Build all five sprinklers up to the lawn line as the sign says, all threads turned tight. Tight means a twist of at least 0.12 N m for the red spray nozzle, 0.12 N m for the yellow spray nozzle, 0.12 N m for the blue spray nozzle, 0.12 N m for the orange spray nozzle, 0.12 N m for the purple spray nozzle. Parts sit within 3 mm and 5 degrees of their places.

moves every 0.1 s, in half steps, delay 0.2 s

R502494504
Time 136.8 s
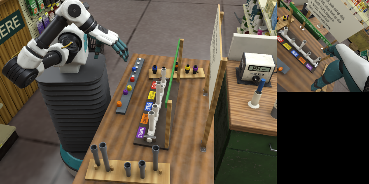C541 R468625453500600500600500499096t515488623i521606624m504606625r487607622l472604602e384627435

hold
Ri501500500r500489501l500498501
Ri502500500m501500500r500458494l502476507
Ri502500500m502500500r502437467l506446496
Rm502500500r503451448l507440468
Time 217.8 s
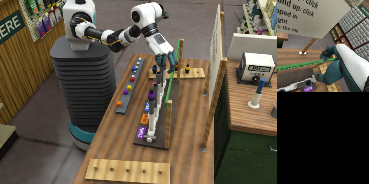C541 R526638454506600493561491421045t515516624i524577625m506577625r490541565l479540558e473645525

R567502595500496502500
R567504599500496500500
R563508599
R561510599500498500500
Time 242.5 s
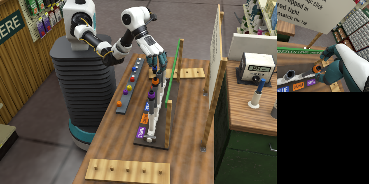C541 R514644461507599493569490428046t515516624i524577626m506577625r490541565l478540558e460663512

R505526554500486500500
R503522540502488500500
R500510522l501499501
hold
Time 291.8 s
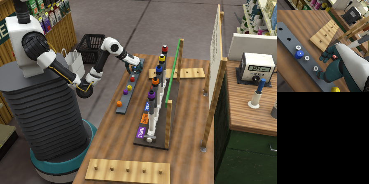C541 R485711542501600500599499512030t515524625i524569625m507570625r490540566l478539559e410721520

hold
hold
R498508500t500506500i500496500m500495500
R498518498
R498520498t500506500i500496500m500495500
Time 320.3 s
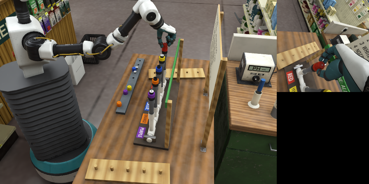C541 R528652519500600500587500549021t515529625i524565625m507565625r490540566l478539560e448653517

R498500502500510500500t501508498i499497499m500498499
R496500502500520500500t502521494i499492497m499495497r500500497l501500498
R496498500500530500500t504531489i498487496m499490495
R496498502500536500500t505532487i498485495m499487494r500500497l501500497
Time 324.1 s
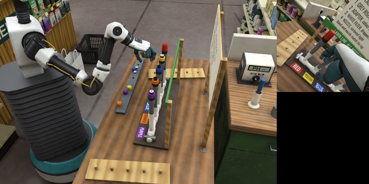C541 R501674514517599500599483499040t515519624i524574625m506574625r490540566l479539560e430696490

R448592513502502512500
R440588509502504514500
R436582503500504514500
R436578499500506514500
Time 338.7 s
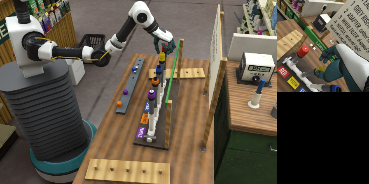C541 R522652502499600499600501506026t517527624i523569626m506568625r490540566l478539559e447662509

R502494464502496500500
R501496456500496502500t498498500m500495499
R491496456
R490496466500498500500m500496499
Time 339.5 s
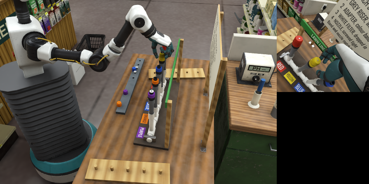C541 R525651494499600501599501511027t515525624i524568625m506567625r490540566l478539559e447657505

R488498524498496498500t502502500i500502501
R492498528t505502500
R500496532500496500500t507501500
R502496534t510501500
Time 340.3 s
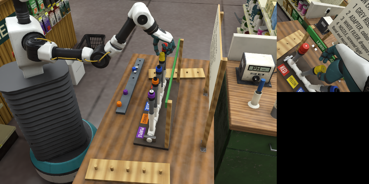C541 R521652502499600500599501516029t518525624i524569626m506569625r490540566l478539559e447662507

R508498464500496500500t495499501
R505496454m499497500
R495496454500498500500t497499500
R492496464m499496499
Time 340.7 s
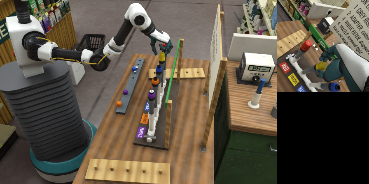C541 R522652496500600500598500518030t516525625i525571626m506570626r490540566l478539559e446661503

R518496488500498500500i499495499m500499500
R544496513500498500500i498492498
R532496530500496500500m500501500
R502496528i499500500
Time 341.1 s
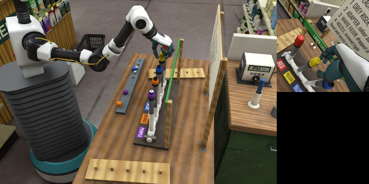C541 R525652493499600501598501520027t515525624i524568625m506568625r490540566l478539559e446656504

R486496524498496498500i500501501
R486498526t504502500
R482496516500496500500t507502500
R480496506t510501501
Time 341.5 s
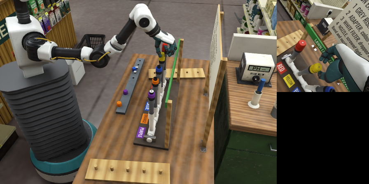C541 R525652497500600499598500522028t508525624i523568626m506568625r490540566l478539559e447657506

R484496502t512501501
R492496500t507502500
Rt499500500
hold
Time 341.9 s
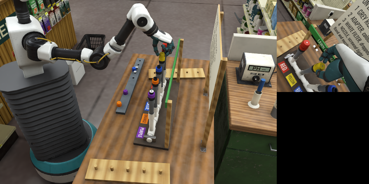C541 R523652498500600499597501523027t519526625i523568626m506568625r490540566l478539559e446659505

Rt496499500
hold
Rt499505500i500494500m500495500
R496500500
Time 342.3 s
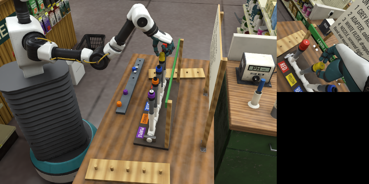C541 R523652498499600500597501523027t515525624i523568626m506568625r490540566l478539559e446659504

R496504500t500505500i500494500m500495500
R496504500500502500500t500500499i500498500m500495500
R498504500500504500500t500506498i500496498m500498499
R498502500500506500500t501518495i499490497m500493497r500500498l501500498
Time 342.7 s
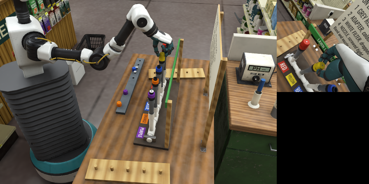C541 R523652498500600500597500522020t515528625i524563626m506563626r490540566l478539559e446659504

R496502502500510500500t503529490i498486495m500489494r500500497
R496500502500520500500t504532488i497484495m499487494r500500497l501501497
R498500502500530500500i497484494m499487494r500500497
R498500502500536500500r500500497l500500498
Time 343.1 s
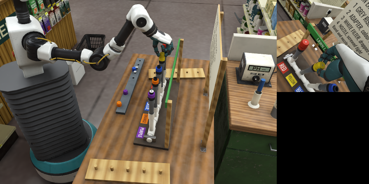C541 R523652498500600500599500515017t514530624i524562625m506562625r490540563l479539557e446661505

R498500500500536500500r500500497l500500498
R498500498500528500500t508531488m500486494r500500497l500500498
R498500498498520500500
R496500498498516500500t510531487r500501497l500501498
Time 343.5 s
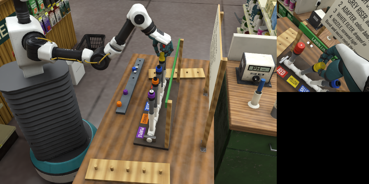C541 R523652498500600500600500491016t510530624i524560625m506563625r490540559l479540554e447662508

R496500498500514500500
R498500498500514500500t511531487l500501498
R498500498500516500500
R498500498500524500500t513531488m499485493r499501499l500501499
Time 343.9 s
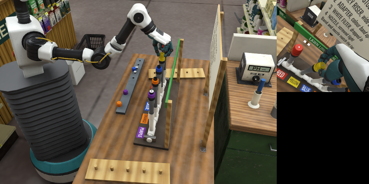C541 R523652498500600500599500484016t510530624i524560625m507563625r490541557l478541552e447662510

R498496500500500500500
Rt515531487m499484493r500502499
hold
hold
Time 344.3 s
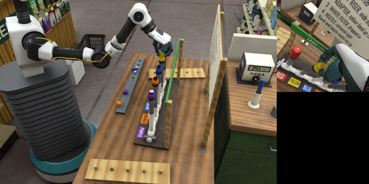C541 R523652498500600500598500482016t510530624i524560625m507563625r490542556l478542551e447662510

Rt515531487
Rt515529489i497487496m498486494
R496496502t507513496i498494498m499493497
R494496502t500499500i500501500m501500500
R494496502t500497500i500502500m501502500
R494494502t501496500i500504500m500504500
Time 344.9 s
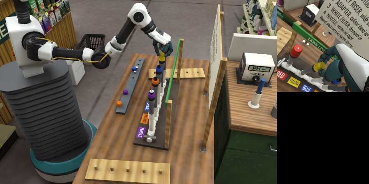C541 R523652498500600500598500482018t510529624i525560625m507564625r490543556l478542551e447662511

R494484502t503488500i501514500m500512500r500499502l500499501
R494468502t504488500i499518499m499516499r500498506l501498505
R492458502500498496500t503492500i499512500m499508500r500499505l500499503
R486454502498494492500t502498500i499503500m499501500r500499503l501499505
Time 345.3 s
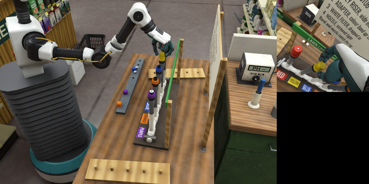C541 R523650498500600500598500481041t512519624i525574625m507576625r490542558l478541553e447660512

R478460502498490484500r500498504l500499504
R470470504496488478500t501501500m500498500
R460486507496488476500
R454498513498488476500r500500502l501500501
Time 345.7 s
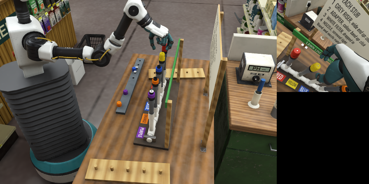C541 R520643498510599499599490487045t514517624i524577625m506577625r490539564l478539558e447661510

R446512519498490478500
R442526525500494482500r500501501
R444548527
R448568523500498502500
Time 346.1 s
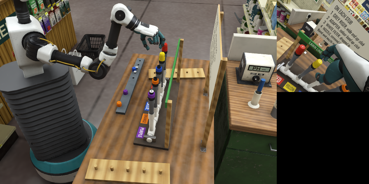C541 R511645502526597498596474494045t514517624i524577625m506577625r491540566l479539559e442676498

R458582517500500512500
R470586510502500516500
R480574506502500516500
R484554502502500512500
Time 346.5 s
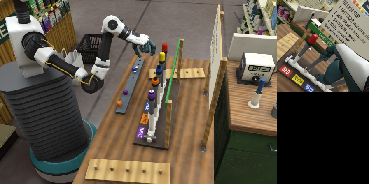C541 R502661505521598498597479494044t514517624i524577625m506577625r491540566l479539559e433687485

R490526502
hold
hold
hold
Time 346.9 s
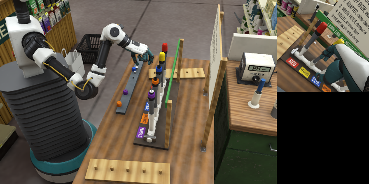C541 R500669505516599499598484494044t514517624i524577625m506577625r491540566l479539559e428688478

hold
R498496502
hold
B498498501
B492493502
B484486503
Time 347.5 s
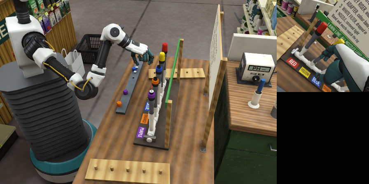C541 R500669505516599499599484494044t514517624i524577625m506577625r491540566l479539559e428688478

B477480504
B472475506
B468472507
B466470507
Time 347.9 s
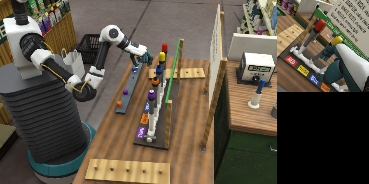C541 R497669498516599499599484495044t514517624i524577625m506577625r491540566l479539559e424687467

B467471506
B470473506
B474476505
B480481504
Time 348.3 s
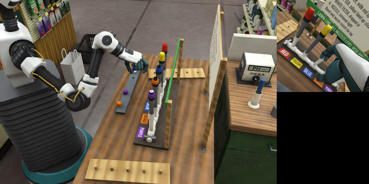C541 R492669484516599500599484497044t514517624i524577625m506577625r491540566l479539559e420688454

B486488503
B494495502
hold
hold
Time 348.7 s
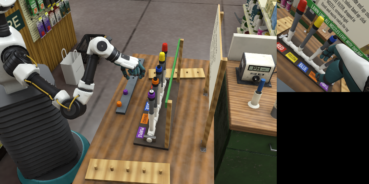C541 R489669476516599500599484498044t514517624i524577625m506577625r491540566l479539559e418689447

hold
hold
hold
R496496500500500500500
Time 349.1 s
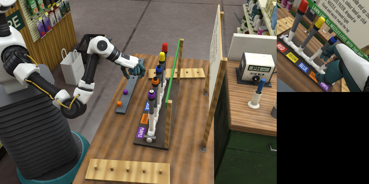C541 R489669477516599500599484498044t514517624i524577625m506577625r491540566l479539559e418688447

hold
R498496504
hold
hold
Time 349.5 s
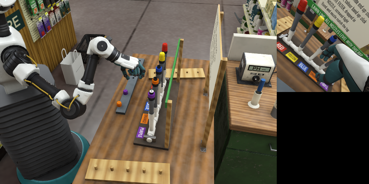C541 R489669477516599500599484498044t514517624i524577625m506577625r491540566l479539559e418688447

R494508512500496500500t501503500i500499500m500499500
R488524528500494502500t501512499i499494500m500494499r499500499l500500499
R481546548500488506500t501505500i499497500m500497500r499500500l500499500
R477560562500484508500t501515497i499492499m500492498r500500498l500500498
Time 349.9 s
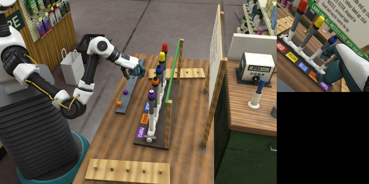C541 R488670478516599500599484499042t515519624i524576625m506576625r490540566l479539559e417690448

R469570568498482508500t500495501i500501500m500502501r500500501l500500501
R463576570498482508500
R461580567498482510500
R463584562498482510500
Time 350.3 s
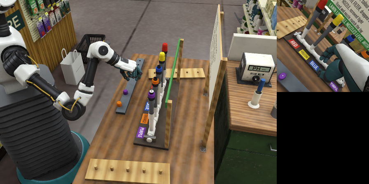C541 R483684490511599501599489510030t516526624i523571625m506572625r490540565l479539559e414702457

R469584556498480510500
R473584548498480510500
R482568532498486508500
R488548518500492506500
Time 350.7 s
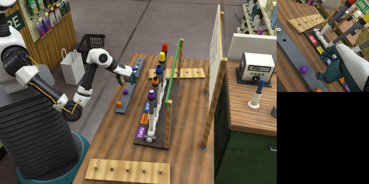C541 R476701502503600500597497523039t515520624i523574625m506574626r490540566l479539560e405714467

R494522508
R496506504
hold
hold
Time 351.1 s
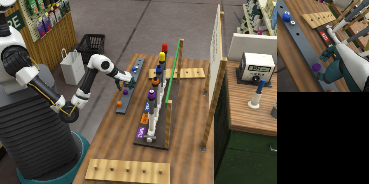C541 R474711505500600500596500529039t515520624i523574625m506574626r490540566l479539560e402717468

hold
hold
R498510500t500506500i500496500m500495500
R500522500
R498526500t500505500i500496500m500494500
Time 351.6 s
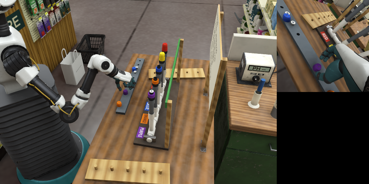C541 R474711505500600500596500529039t515520625i523574625m506574626r490540566l479539560e402717468

R498520500t500505500i500496500m500494500
R498512502i500496500m500494500
R498506502t499504500i500496500m500494500
Rt499504500i500496500m500494500
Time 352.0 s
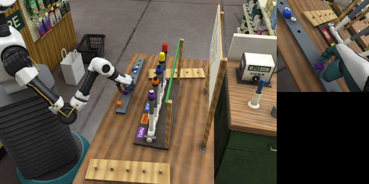C541 R474716505500600500596500528023t516528625i523567625m506565626r490540566l479539560e399719467

R496500500t500499499i500496500m500500499
Rt500500499i500498500m500501499
Rt500506499m500496499l500500499
Rt501512498i500498499m500493499r500500497l500500498
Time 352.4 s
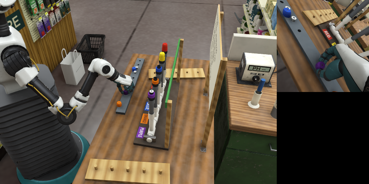C541 R474717505500600500596500528021t515527624i523564625m506564625r490540566l479539560e398719467

R498498502t501514497i499496499m500492498l501500497
Rr500500497
Rr500500497l501501497
Rm499493497r500500497
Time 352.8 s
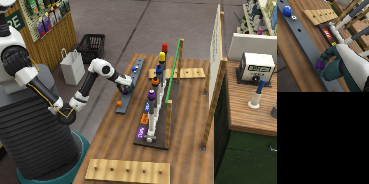C541 R474717505500600500596500528019t515529624i523564625m507562626r490540563l479539557e398719467

R498488502r500500497l500500498
R498472500r500501497l500500498
R506446494500500498500
R516422482i500495498r500501498l500501498
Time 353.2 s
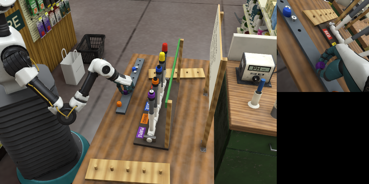C541 R474716505500600500596500529019t515529624i523564625m506562626r490540560l479540554e400719467

R526404472500500498500
R534400462500500496500r500501498l500501498
R537400458
R539400455502502496500
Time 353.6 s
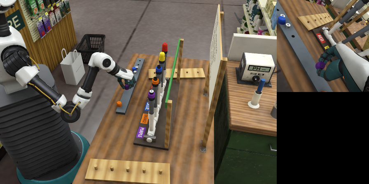C541 R479700501501600500596499529018t515529624i524564625m506562626r490541558l478541552e410708462

R539402453502502496500i499496499r499501499
R541402451
R541404447500500494500
R539408445502500494500
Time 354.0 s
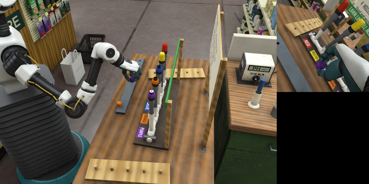C541 R489679490503600501596496528018t515529624i524564625m506562626r490542556l478541551e420693458

R539410439502500494500
R537410436502500494500
R535416434500498494500
R533418426500498494500
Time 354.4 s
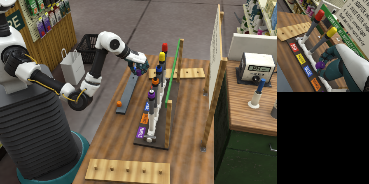C541 R497663480506600503596493528018t515529624i524564625m506562626r490542556l478541551e427679458

R529430418
R525440406
R519458398498500502500
R513474392496502506500
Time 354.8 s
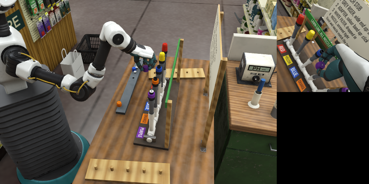C541 R504648464508600503595491529018t515529624i524564625m506562626r490542556l478541551e431664458

R507490394496502508500
R503502398496500508500
R499512418496500508500
R497518446
